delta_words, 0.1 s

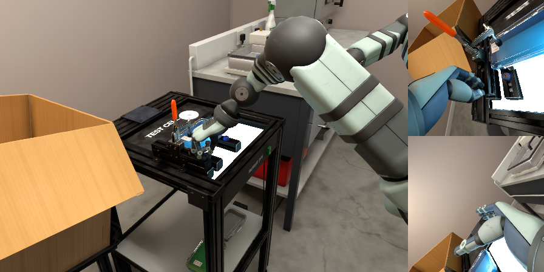R 174 254 882, -97 -17 -17, -20 19 96, 81, tips 13 -10 103, 18 89 104, 3 90 105, -11 90 102. L -10 435 648, 1 100 0, 100 -1 2, 0, tips 12 -34 104, 20 -48 105, 5 -44 104, -8 -35 49. Camera 1350, -2 50 86, 100 4 0

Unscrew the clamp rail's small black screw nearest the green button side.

R right 0 tipaway 0 L left 1 down 1 near 1 tipaway 0t502492497i498505498m500501500r500500500
